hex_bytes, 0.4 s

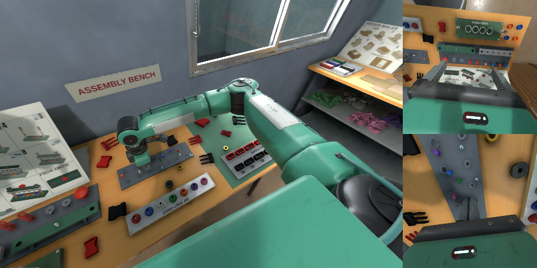R -216 547 322, 0 100 0, 47 -1 -88, 5. L -501 284 54, 1 100 -1, -91 0 -42, 110. Base. Camera 570, 0 74 68, 100 0 0

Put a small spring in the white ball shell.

802838716800800800F24800800800800800800000800800800
